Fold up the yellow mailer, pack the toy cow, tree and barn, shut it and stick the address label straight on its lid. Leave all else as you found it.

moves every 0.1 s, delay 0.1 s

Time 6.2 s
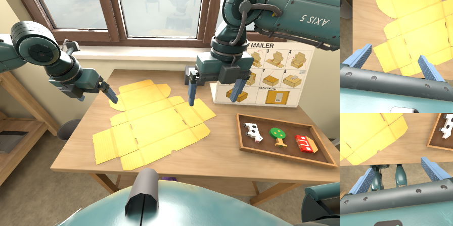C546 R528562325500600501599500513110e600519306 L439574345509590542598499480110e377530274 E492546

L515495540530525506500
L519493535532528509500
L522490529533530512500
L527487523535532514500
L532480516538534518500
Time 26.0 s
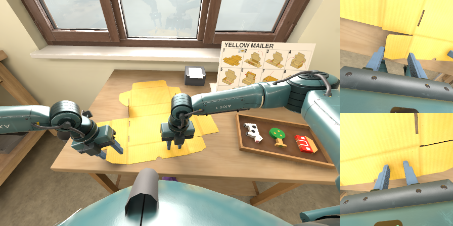C546 R503621324493600499598507517030e580548318 L447613313526596504595473517054e375531271 E492546

R498506500 L521479505504500480500
L527484505503501482492
L533492506502501486500e505505509
L536502507501500492500e512504522
L534515507e516504529
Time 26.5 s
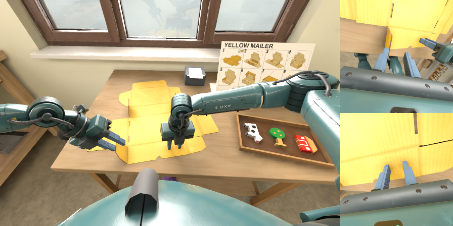C545 R503620325493600499598507517030e579548318 L456601315553584510583446514034e371533265 E492546

L528526505499500502500
L522527504499500507500
L514531502498500512500
L507531502498500513500
L502527502498500512500
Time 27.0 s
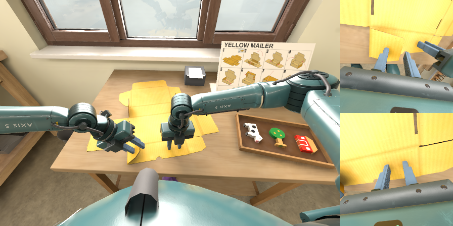C546 R503621324493600499598507517030e579548318 L469613317547588508587452515035e382535281 E492546

L500518501
L499509500499500503500
hold
L499508500
R500504500499500502505
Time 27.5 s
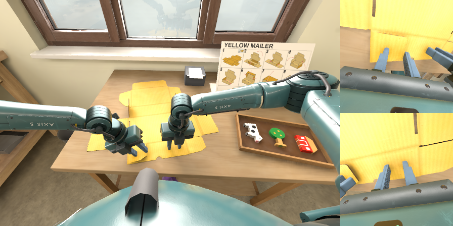C545 R503621325493600499598507517030e579548318 L470618317536593507592463516034e388535287 E492546

R509491501
R523478503500499501515
R539478507
R550491508500500500511
R552506507
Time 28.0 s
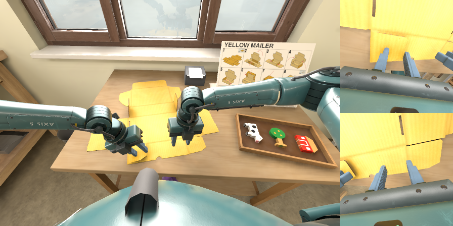C546 R511614325491600500598509518047e589544314 L470618317536593507592463516034e388535287 E492546

R545514506
R526518504
R510519502
R500512501
hold
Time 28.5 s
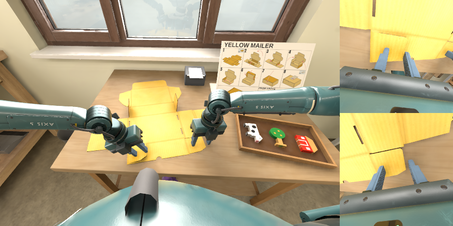C546 R530620327491600499598509517055e603545305 L470618317536593507592463516034e388535287 E492546

R499504501
hold
hold
R496503499
R492503498
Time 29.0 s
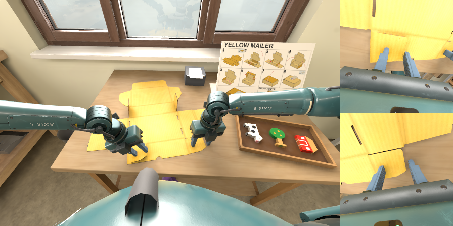C545 R530621328492600499598508517055e602546305 L470618317536593507592463516034e388535287 E492546

R490502498
R491502498
R494499499499500503500
R495495499499499504500
R495488500498499508500
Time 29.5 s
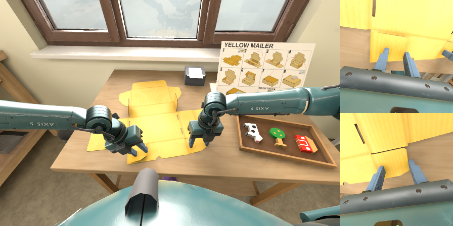C546 R528621327492600499598508517056e601546306 L470618317536593507592463516034e388535287 E492546

R495482500498500512497
R493477499497500516500
R490475499496500518493
R487475498496500520500
R484477498497500520491
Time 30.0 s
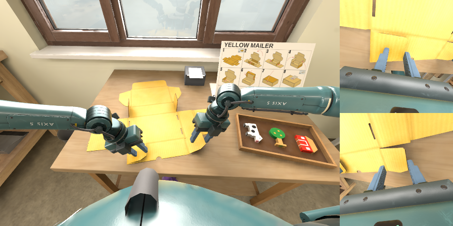C546 R526612327473596495595527517051e608544300 L470618317536593507592463516035e388535287 E492546

R480479497497500519500
R473483496497500518493
R468492495497500513500e494505506
R465501494498500508500e487504514
R466514494499499502500
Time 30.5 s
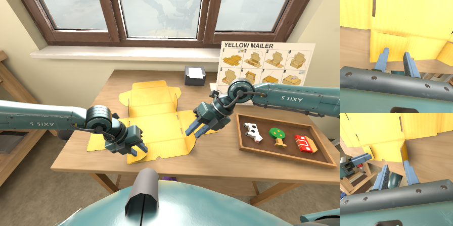C545 R516601325446584491583555514035e612545296 L470618317536593507592463516035e388535287 E492546

R471526495500499498500
R477527497501500493500
R485530498502500488500
R492532499502500487500
R497528500502500488500
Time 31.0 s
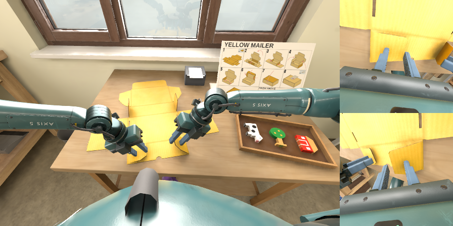C546 R503613323455589492587546516035e597549308 L470618317536593507592463516034e388535287 E492546

R500518500502501492500
hold
hold
hold
R495496505506502499519
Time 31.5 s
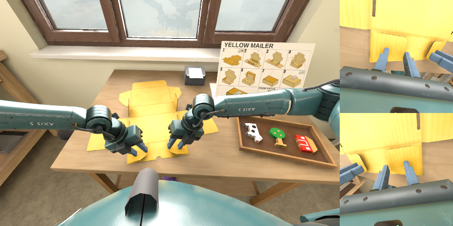C545 R503618323463593495591537516035e594549311 L470618317536593507592463516034e388535287 E492546

R492486509512504498521
R495481511516505497500
R502483507517505495509
R509488505517504494500
R512493505517504493495
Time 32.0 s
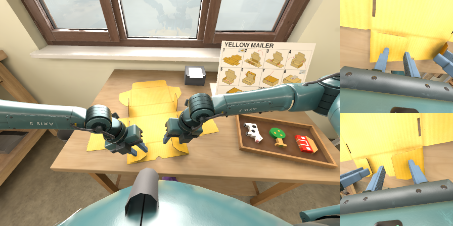C546 R501611326469594516594528517054e592545312 L470618317536593507592463516034e388535287 E492546

R515500506517503493500
R516505506517502494496e501500500
R518508506517502494500e501504499
R518508507517502494495
R518509506517502493500
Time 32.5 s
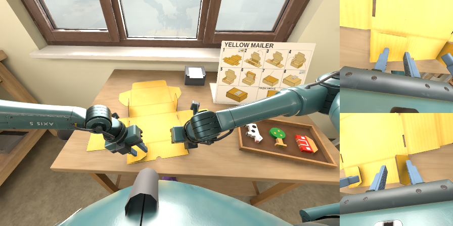C546 R510612328482586548598510518041e592546312 L470618317536593507592463516034e388535287 E492546

R517508506516502494460
R511505503510501496500
hold
hold
hold
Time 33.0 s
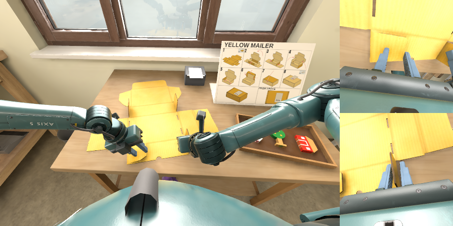C546 R516614330489576564598500518013e592549312 L470618317536593507592463516034e388535287 E492546

hold
hold
hold
L499506500500500501497
L499496502498500507500e511489509
R501501502499500499500 L501483504497500514500e522476517
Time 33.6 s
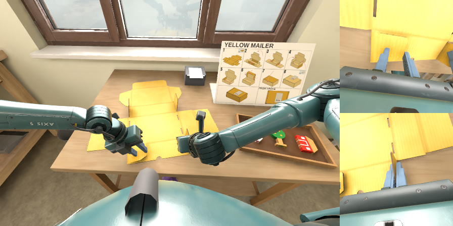C546 R515614330488576563598501518002e592550312 L470618317535593507592464516031e389535287 E492546

R501500503493500498500 L501474506497497516500
R500500504485500497500 L501473505497492515500
R499499505481500496500 L500480505496485511500
R499500505480500496500 L501485505497480507504
R499500505480500497500 L500489505497475504500
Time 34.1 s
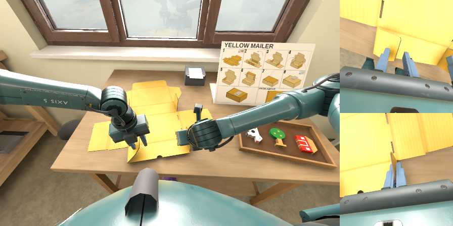C546 R515613332492588547598499518002e591543313 L470608320510599503594489532031e401523295 E492546

R499500505480500497500 L500490505498471503505
R499501505480500497500 L500492505498469502500e509490502
R498501505480500496500 L500493505498470502500
R498502505480500496500 L500493505498469502500
R498502505480500496500 L500493504498469501505
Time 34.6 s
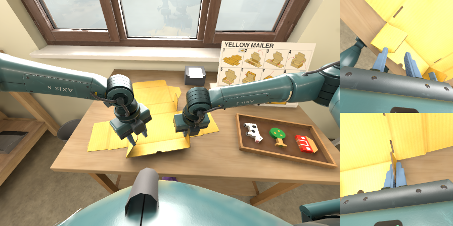C546 R515612334498599514598500518002e587540315 L470602322504600503566495575039e404518295 E492546

R499503505480500497500 L500494504498469501500
R499503505480500497500 L500494505499470501503
R499504506481500497500 L500494505499470501500
R498504506481500496500 L500493504498469501503
R498505505481500496500 L500493504498469501500e508491501
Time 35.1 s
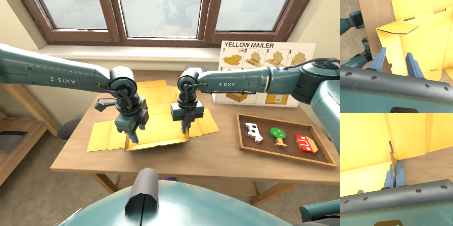C546 R515612337503598483598500517002e580541318 L471599324502600502522498598047e406516296 E492546

R499505505481500497500 L501496504499471501493
R499506505481500497500 L500506503499482501500
R499506505481500497500 L499517503499493501488
R499507504482499497500 L499524502500499500500
R499507504483499497500 L500525502500500500494
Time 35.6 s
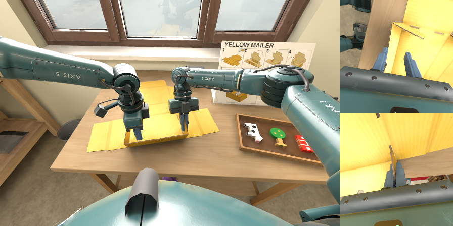C546 R514613340509584447599500517002e562549321 L471601326500600499483501598036e409516297 E492546

R499506502489500498500 L500524502
L500523502500500500470
L500514502
R500504499501500500528 L499506504
R500503499
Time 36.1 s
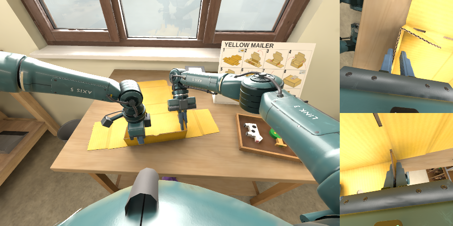C546 R514614341511576437599499517002e555552321 L470611327500600500482500598010e411521299 E492546

R500502499500499501500 L500501501
hold
L500502499
L500504499
L500507499
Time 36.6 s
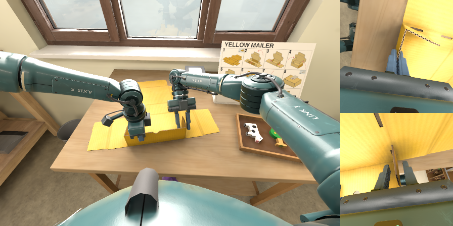C546 R514614341511577437598500518030e555552321 L470611328500600500483500598003e411521299 E492546

L500507499499500500500
hold
hold
hold
R498497515507500501507
R495494530514501502513
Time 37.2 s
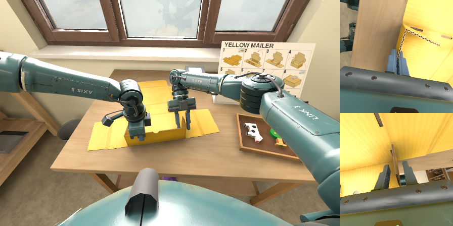C546 R514614341511577437598500518031e555551321 L470611328500600501483499598003e411521300 E492546

R494492538518501503500
R494494537518500503500
R494495537517500503500
R494496537517500503500
R494498537518500504500
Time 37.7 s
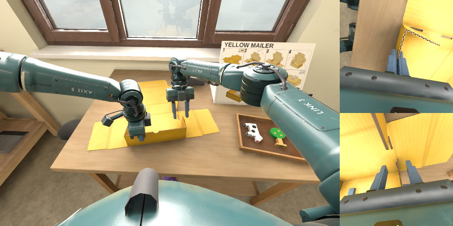C546 R511611358507592461599500517043e553546322 L470611328500600501483499598003e411521300 E492546

R494499538518500504494
R495500537518500503500
R494500537518501503500
R495500538518501503495
R495500536517500503500
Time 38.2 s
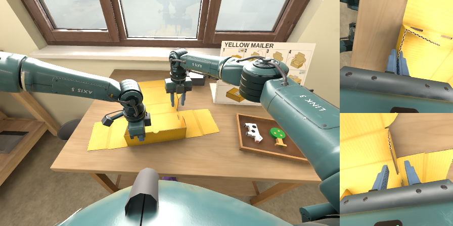C546 R508610377501600492599500517037e552543322 L470611328500600501483499598003e411521300 E492546

R496501523511500502495
R497501508
R498501501501500500495
hold
hold
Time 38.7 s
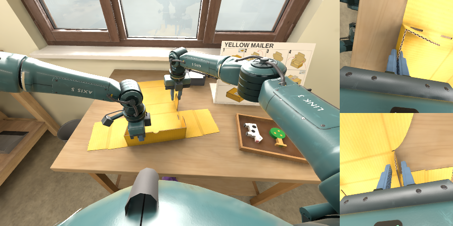C546 R506610386499600508599500517022e551543322 L470611328500600501483499598003e411521300 E492546

R500501501499500500495
hold
R499501500500500500495
hold
R501500501500500500496
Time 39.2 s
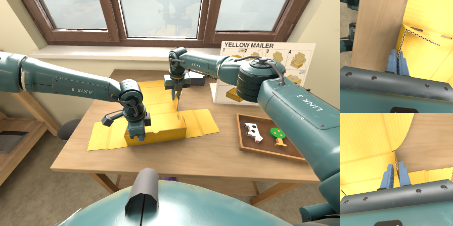C546 R506610386499600508599500517012e551543322 L470611328500600501483499598003e411521300 E492546

hold
R500501500500500500497
hold
R500501500
R500499498502500500500e508494501
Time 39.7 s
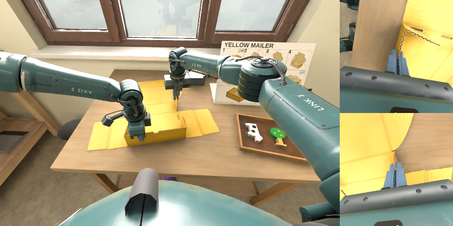C546 R507609386499600508599500517003e551543322 L470611328500600501483499598003e411521300 E492546

R501496493505500501497e523489501
R502494487507500502500e535486499
R503493482509500502500
R502494476511499502504
R502496472511498503500
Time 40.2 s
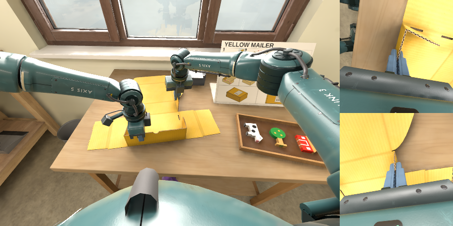C546 R508607383498598521599499515002e563537322 L470611327500600500484500599003e410521299 E492546

R501501469511497504500
R502505470511496505504
R503510472510493506500
R505515475510490508500
R505518478509488506500
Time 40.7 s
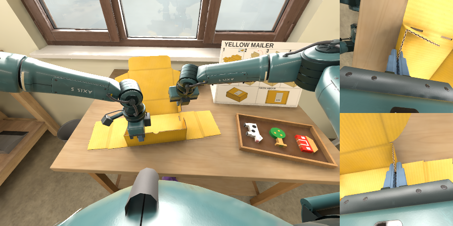C545 R511606371489588546598502520003e584533317 L470611327500600500484500599003e410521300 E492546

R505521481509488504500
R505522486509489502500
R505523488507490501500
R504522492506491499500
R502518496505493499500
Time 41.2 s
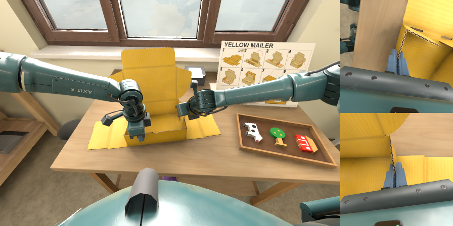C545 R514612363475577559593502537003e594540312 L470611328500600500484500599003e410521300 E492546

R501514498502496499500
hold
hold
hold
R500506500498499500490 L500507501500499500527
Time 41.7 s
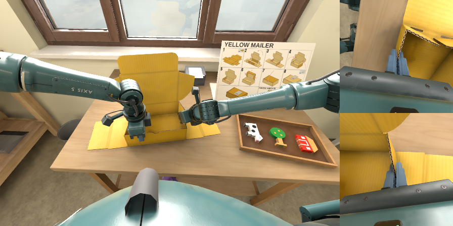C545 R514615362473574561591500541003e595542311 L470611328500600500484500599003e411521300 E492546

hold
hold
hold
hold
hold
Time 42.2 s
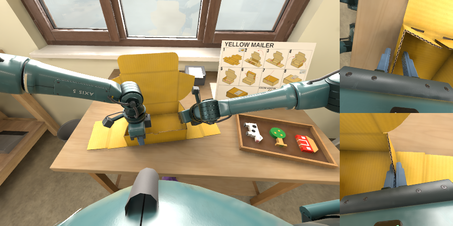C546 R514615362472575560591500542002e595542311 L470613327500600500483500599030e411522300 E492546

L500496500
L499477500
L497457503501500500496e492474490
L488452514509503498500e482470483
R499506500499500500500 L477459527519507496493
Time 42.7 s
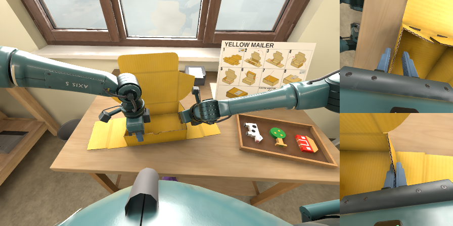C546 R514615362472575560591500542002e595542311 L470603328500600501483499599026e409517298 E492546

R500506500499500502500 L465470539527510495500
R500506500498500505500 L458478545532513494494
R501506501498500508500 L452485540531515493500
R501506501498500508500 L447490528527517493496e446518449
R501506501498500507500 L445497514520517493500e449528444
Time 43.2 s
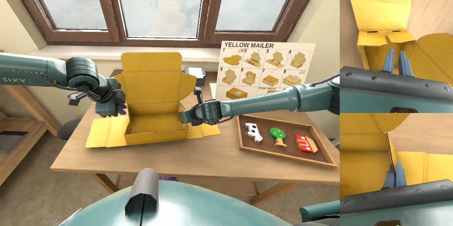C546 R515615362466573560591508542002e598544308 L449588347516586548501451587008e382515276 E492546

R501506501498500505500 L446502502514517494500e457531443
R500506501498500504500 L449506497510515495500
R500506500499500503500 L455506497509514495500
R500506500499500502500 L459506498508513496500e484527463
L461511498508512495493e488533470
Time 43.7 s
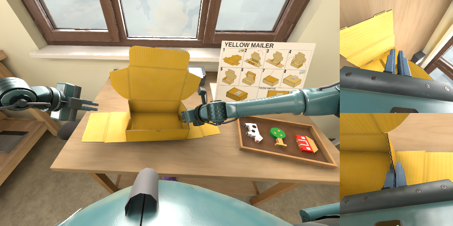C546 R515615362461571559590516541002e600545307 L423589347539571558517432571007e366529251 E492546

Re499503500 L463521497507511494500e493531477
L466530497507510494500
L479541499506507494500
L495549500504503495500
L503537501502501497500
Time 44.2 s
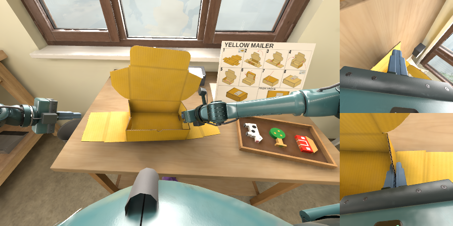C546 R515616362460571558590516541002e601545307 L407601346554561558521423561000e365541245 E492546

L502516500
hold
L501501500500500500500
hold
hold
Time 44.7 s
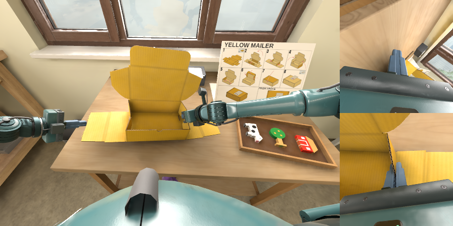C546 R515616362460571558590516541002e600545307 L408611346556558559519422559000e366546247 E492546

L516499503
L531498505500501501510
R500505500500500498500 L536492505503504504509
R499505500500500496500 L530485504507507507516
R497505499500499494500 L528481503509511509500e502488511
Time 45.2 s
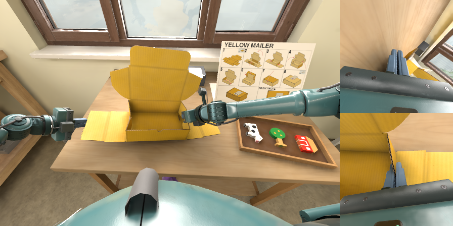C546 R516615362463572559590513541002e600544308 L418608348555558559524420556008e367544251 E492546

R497505499500499494500 L526482503510512511521
R497505499500499494500 L525482504511512512500
R497505499500499493500 L523484504511511511517
R497506499500499495500 L523486505510511511500
R498506499500499496500 L524488507510511511514
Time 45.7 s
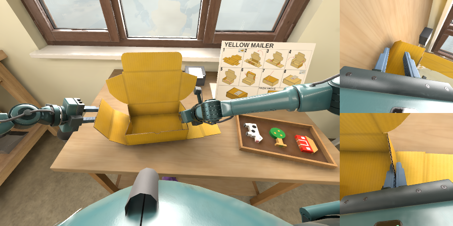C546 R515615362470574560591503541002e596543310 L429599349556558559546419536038e367539255 E492546

L525490508511511511500
L526493508510510511508
L527498507507508510500
L529503506504505509508e514489526
L528511504501503509500e514499524
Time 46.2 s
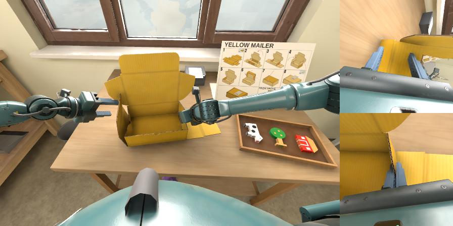C546 R514615362472575560591500541002e595542311 L444595353555559559567427511062e373531268 E492546

Re497499502 L525517503499501511500
L518519503497500514497
L512518502497500517491
L505517501497500519500
L501516501497500519491
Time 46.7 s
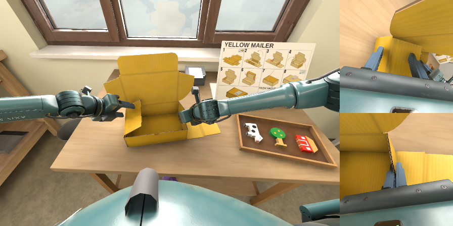C546 R514615362473575560591500542002e594541311 L454601355543570557580442511057e380533277 E492546

L499514501497499519500
L499513500497500519497
L500514500497500520500
L500520500496500520496
L501524500495500521500
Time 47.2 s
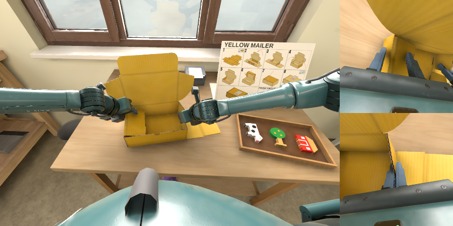C545 R514615362473575560591500541002e594541312 L455606355517582554595472513047e389530287 E492546

L499520501496500521500
L495517500497500521500
L492515499497500519496e528498516
L494510499498500512500
L496503500499499505490
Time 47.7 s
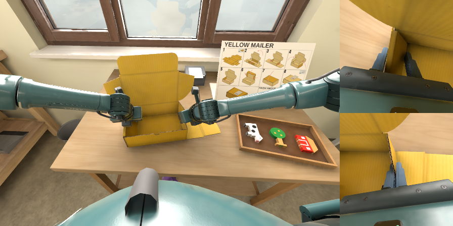C546 R514615362473575561591500541002e594541311 L454616355486586549599508514040e404530298 E492546

L497500500500499499500
L497500500500500496490
L497500500501500495490
L497500500501500494490
L496500500501500493490
